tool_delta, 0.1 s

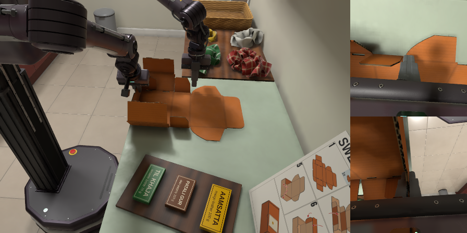R -139 592 802, 4 89 46, -100 0 7, 3. L 88 598 855, -1 99 -11, 100 0 -8, 0. Base. Camera 641, 1 68 74, 100 -1 0

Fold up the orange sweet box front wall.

R500500500500500500497 L500500500500500500501 B529450525
